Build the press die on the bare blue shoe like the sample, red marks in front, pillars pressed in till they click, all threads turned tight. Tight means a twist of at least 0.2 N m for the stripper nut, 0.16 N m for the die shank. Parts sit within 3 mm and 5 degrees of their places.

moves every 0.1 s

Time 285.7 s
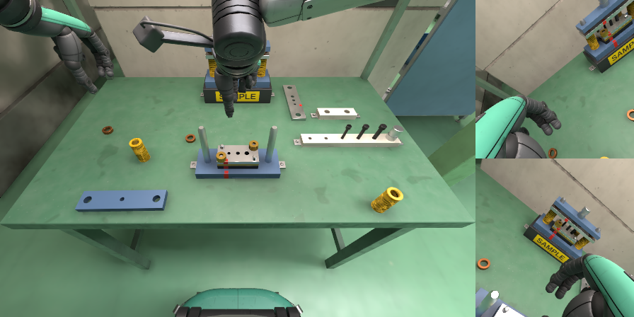C551 R499565336500600505499495600029t515525624i524569626m506570625r490540563l478540556e580498287 L428555345499600500500500400047t515484624i523422625m506422625r490460566l479461560e377532257 E500544

R562488509r500500502l500500502e551505474 L502544496
R561488508r500500502e549509471 L503552495
R562488508499501499500r500499501l500500502e546512469 L503555495
R563488509e541514468 L504553496500500499500
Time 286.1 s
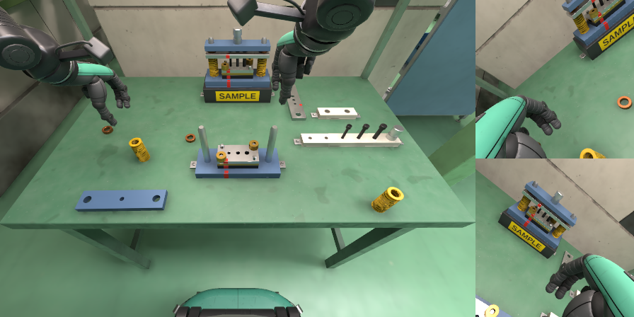C551 R525559340500600503499497600030t515525624i524569626m506570625r490541566l478539558e602502275 L430577344499600500500500400048t515484624i523421625m506422625r490460566l478461560e376536253 E500544

R562488509499500500500e536516468 L503545497
R562489508499500500500l501500501e532517467 L502533498
R561489508 L500521499
R558489508498500500500 L500510499
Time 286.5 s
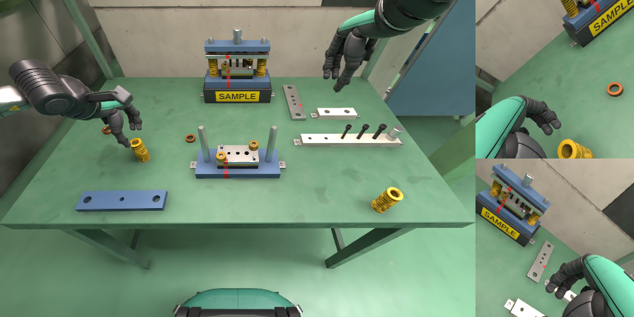C551 R552554344500600502499498600030t515525624i524569626m506570625r490540566l479539559e616509261 L430592343500600500500500400048t515484624i523421625m506422625r490460566l478461560e376539253 E500544

R553490507
R540493505
R526495504
R513497502500501499500
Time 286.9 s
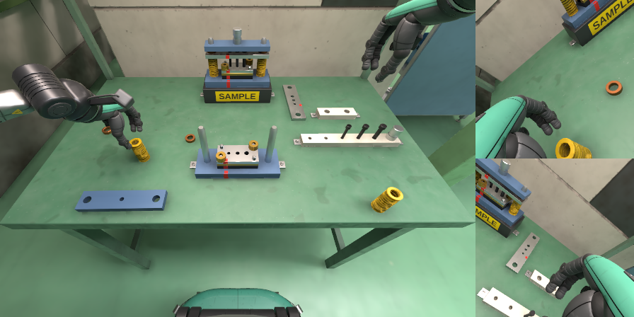C551 R569551346499600500499499600030t515525624i524569626m506570625r490540566l479539559e621515254 L430592343500600500500500400048t515484624i523421625m506422625r490460566l478461560e376539253 E500544

hold
hold
hold
L499502500
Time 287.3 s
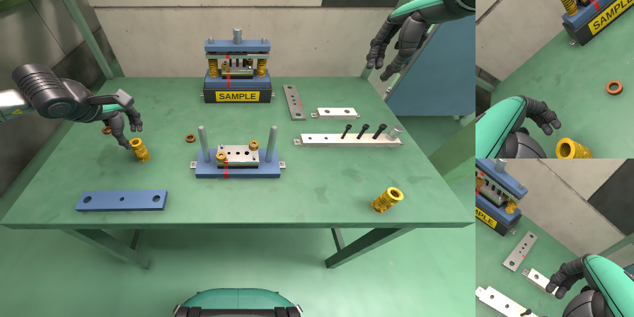C551 R570551346500600500500500600030t515525624i524569626m506570625r490540566l479539559e622515253 L430592343500600500500500400048t515484624i523421625m506422625r490460566l478461560e376539252 E500544

R500499500 L498506501
L498512500
L499516500
L500515500501500500500
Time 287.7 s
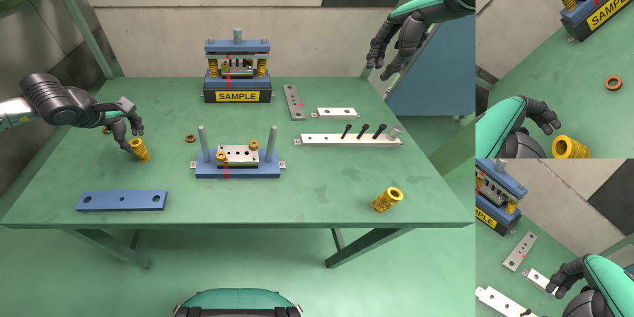C551 R570550346500600500500500600030t515525624i524569626m506570625r490540566l479539559e621515253 L430597343500600500500500400048t515484624i523421625m506422625r490460566l478461560e376540253 E500544

R500500500 L500511500
hold
L500501500
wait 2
Lt500494500i500505500m500505500
